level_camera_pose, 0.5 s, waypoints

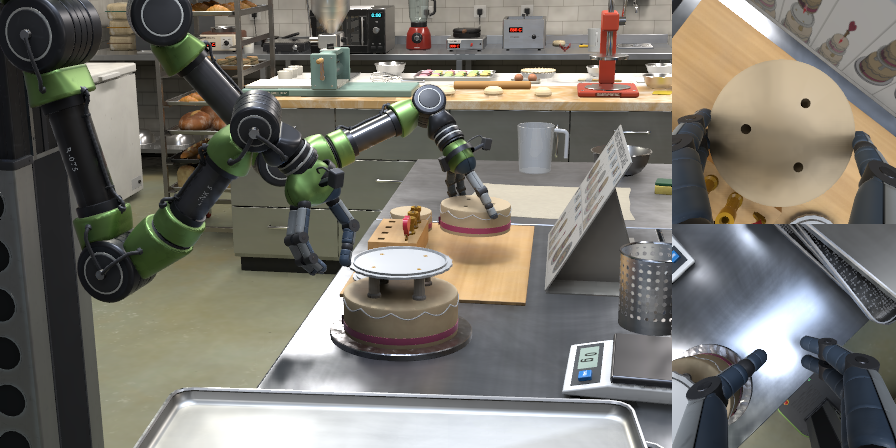R -20 447 1468, 21 94 -27, -79 0 -61, 36, tips 0 -27 145, 12 26 147, -12 26 146. L 286 534 2131, 33 94 12, 33 0 -94, 126, tips 0 82 141, 12 -81 142, -12 -81 142. Base. Camera 656, -1 26 97, 100 2 0
R495612617521594473421500439036t500500500i500500500m500500500 L571633783533594512533500406126t500500500i500500500m500500500 B500500500

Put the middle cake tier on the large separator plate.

R495612617521594473421500439037 L558623752532594511533500406126t500471509i500521507m500521507
